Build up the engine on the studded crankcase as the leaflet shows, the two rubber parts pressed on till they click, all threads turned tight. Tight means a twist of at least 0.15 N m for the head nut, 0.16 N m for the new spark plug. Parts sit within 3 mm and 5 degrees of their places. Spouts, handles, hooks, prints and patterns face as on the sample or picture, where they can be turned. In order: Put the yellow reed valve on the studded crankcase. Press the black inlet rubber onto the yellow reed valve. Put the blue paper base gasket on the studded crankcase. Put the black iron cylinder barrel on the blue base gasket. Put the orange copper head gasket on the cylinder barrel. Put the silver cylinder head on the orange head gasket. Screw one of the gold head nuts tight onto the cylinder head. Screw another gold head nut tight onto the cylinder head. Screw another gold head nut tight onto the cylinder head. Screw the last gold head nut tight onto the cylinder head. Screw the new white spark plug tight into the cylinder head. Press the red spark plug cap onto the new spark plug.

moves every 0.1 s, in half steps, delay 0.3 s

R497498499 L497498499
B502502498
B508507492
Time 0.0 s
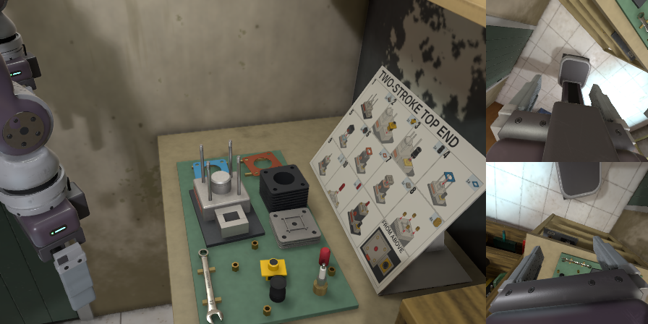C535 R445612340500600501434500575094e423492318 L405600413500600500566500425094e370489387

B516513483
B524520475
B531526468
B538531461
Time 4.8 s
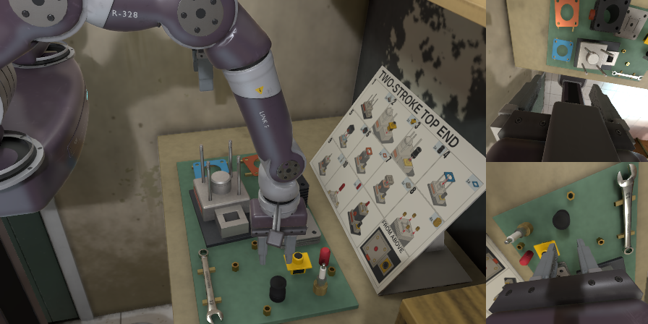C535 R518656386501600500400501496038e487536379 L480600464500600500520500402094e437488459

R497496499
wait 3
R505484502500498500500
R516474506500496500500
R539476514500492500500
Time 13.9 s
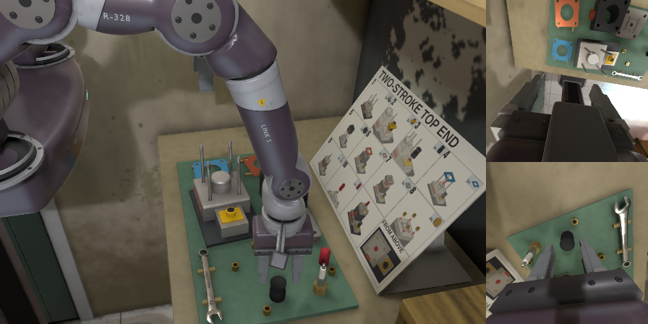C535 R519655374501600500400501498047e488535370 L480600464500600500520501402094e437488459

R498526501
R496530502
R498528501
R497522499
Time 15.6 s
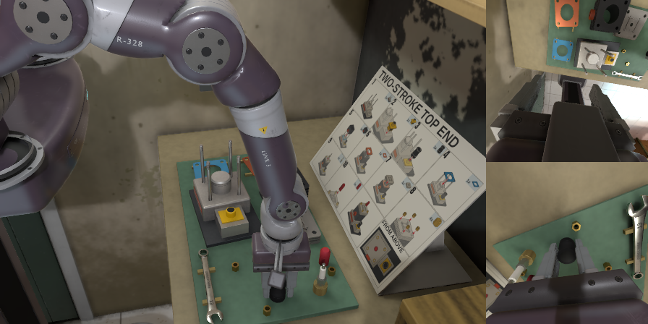C535 R519665374501600501400501498030e490544371 L480600464500600500520501402094e437488459

R491452515500496500500
R479440542500492500500
R466442567500488500500
R457450583500486500500
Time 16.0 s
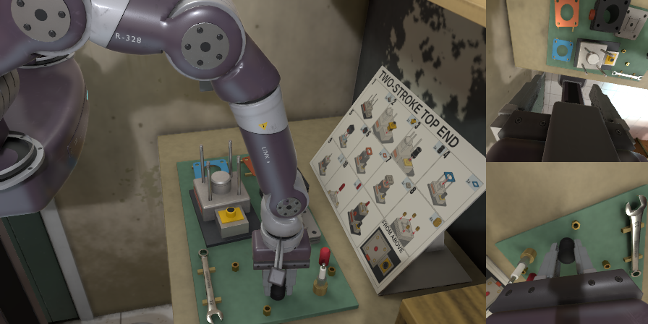C535 R519662374501600501400501498029e489542371 L480600464500600500520501402094e437488459

R452460592500484500500
R453468594501484502500
R453472594501484502500
R451476595501484502500
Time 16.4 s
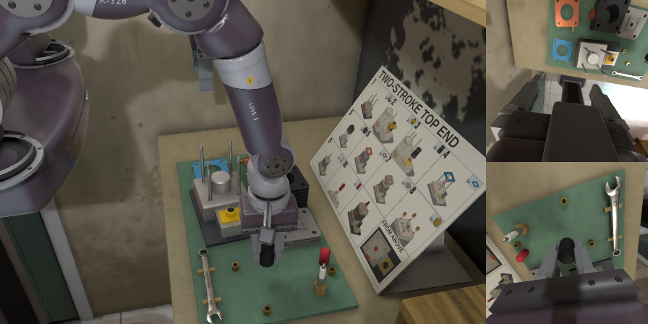C535 R513651387502600501401502490029e484530379 L480600464500600501520501402094e437488459

R453484590500486500500
R460494578502488499500
R471504554503490501500
R485514526
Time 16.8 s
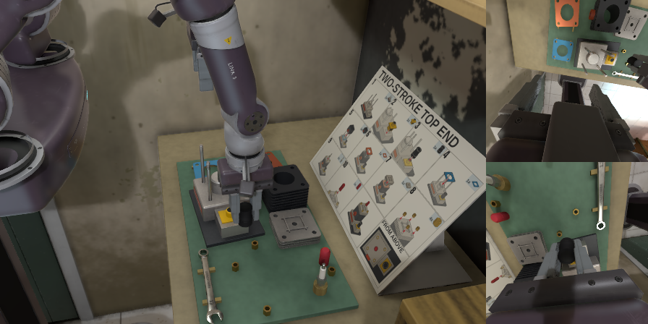C535 R503645407501600500402501478029e476525393 L480600464499600500520501402094e437488459

R495518509
R498518501
R497512499
hold
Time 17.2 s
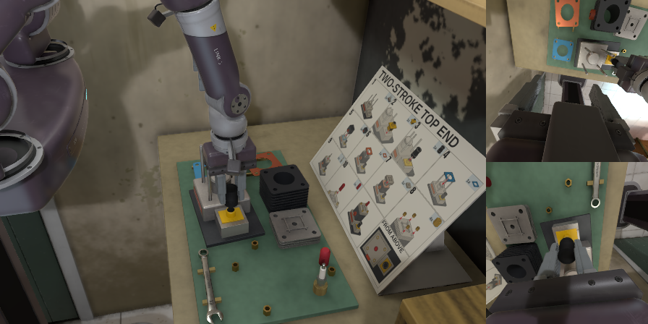C535 R497646419501600501404501472029e472526401 L480600464500600500520500402094e437488459

hold
hold
hold
R500504500
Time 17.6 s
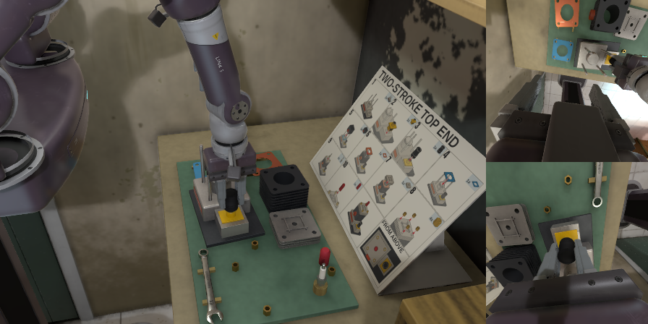C535 R497649419501600501404501472030e473528401 L480600464500600500520500402094e437488459

R500510500
R498512501
R497510499
R497508499
hold
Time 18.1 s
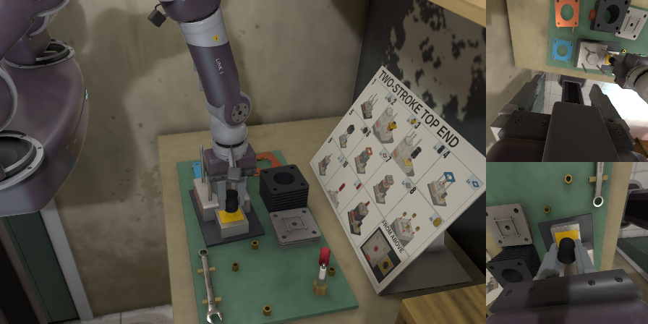C535 R497650419501600501404501472030e473529402 L480600464500600500520500402094e437488459

hold
R497504499500500500500
R497500499
hold
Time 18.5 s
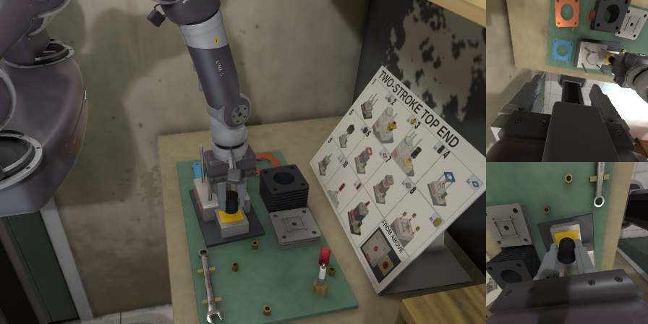C535 R497651419501600501404501472030e473530402 L480600464500600500520500402094e437488459

hold
R497500497
hold
R498500496
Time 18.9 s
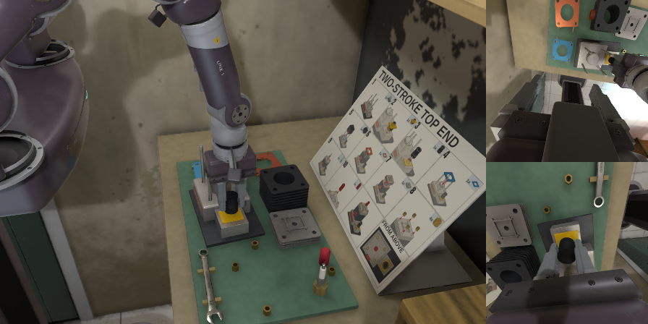C535 R497651419501600501404501472030e473530402 L480600464500600500520500402094e437489459

R499502498
R498502501
R498502501
hold
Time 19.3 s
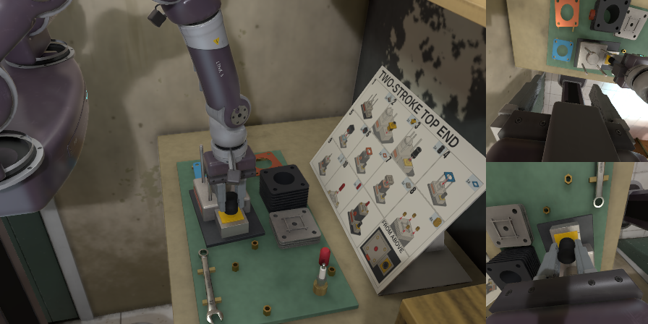C535 R497651419501600501404501472030e473530402 L480600464500600500520500402094e437488459

hold
hold
R500506500500500500490
R498514501
